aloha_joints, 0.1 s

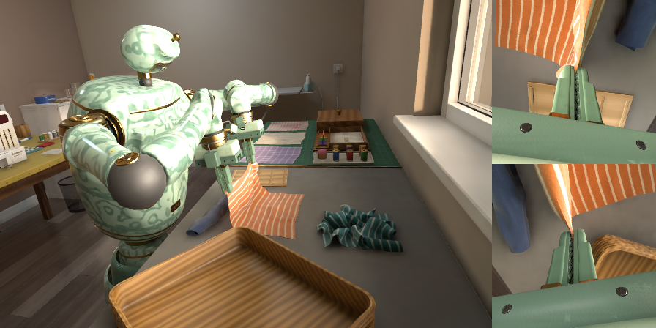R joints 98 37 -73 134 129 -123 47, 402 -110 132, 14 7 -99, 99 2 14, 2. L joints 105 38 -80 136 127 -116 47, 394 114 132, 14 -6 -99, -99 -3 -14, 2. Torso joints 199. Base. Camera 718 -804 454, -33 89 -33, 94 32 -8
[1.825, 0.670, -1.392, 2.371, 2.223, -2.030, 0.829, 0.02, 1.712, 0.646, -1.282, 2.341, 2.253, -2.153, 0.817, 0.02, 0.199, 0.000, 0.000, 0.000]

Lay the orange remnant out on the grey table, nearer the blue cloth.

[1.812, 0.680, -1.392, 2.370, 2.225, -2.021, 0.823, 0.03, 1.704, 0.638, -1.287, 2.324, 2.260, -2.153, 0.801, 0.02, 0.199, 0.000, 0.000, 0.000]
